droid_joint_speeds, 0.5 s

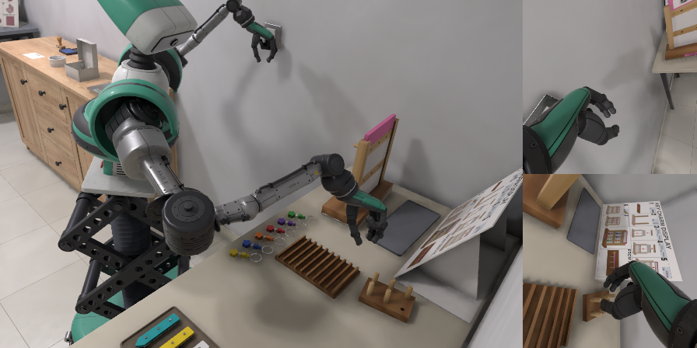R joints 57 65 -46 102 45 -68 12, 587 -380 124, 9 -38 -92, 97 22 0, 22, tips 15 28 124, 24 66 126, 6 66 125, -10 41 66, -21 39 60. L joints 27 74 22 112 79 -95 14, 445 424 331, 6 -2 -100, -100 5 -6, 21, tips 15 -29 124, 24 -65 125, 7 -65 125, -10 -40 66, -22 -39 59. Torso joints 229. Base. Camera 192 -1067 738, 16 84 -52, 99 -14 6

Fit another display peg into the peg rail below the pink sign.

[-0.02, -0.10, 0.22, -0.87, 0.60, 0.24, -0.20, 0.77, 0.000, 0.000, 0.000, 0.000, 0.000, 0.000, 0.000, 0.000, 0.000, 0.000, 0.000, 0.000, 0.000, 0.000, 0.000, 0.00, 0.00, 0.01, 0.00, 0.00, 0.00, 0.00, 0.78, 0.000, 0.000, 0.000, 0.000, 0.000, 0.000, 0.000, 0.000, 0.000, 0.000, 0.000, 0.000, 0.000, 0.000, 0.000, 0.000, 0.000, 0.000, 0.000]
